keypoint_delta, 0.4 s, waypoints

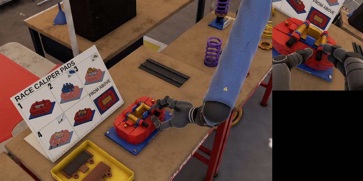R 62 905 844, -67 51 54, 41 -37 84, 30, tips 0 -24 175, 15 20 177, -15 36 179. Base. Camera 1000, -2 68 74, 100 2 0

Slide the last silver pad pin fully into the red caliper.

R519460479486514471518486533t500476501i500521501m500505500 B500500500
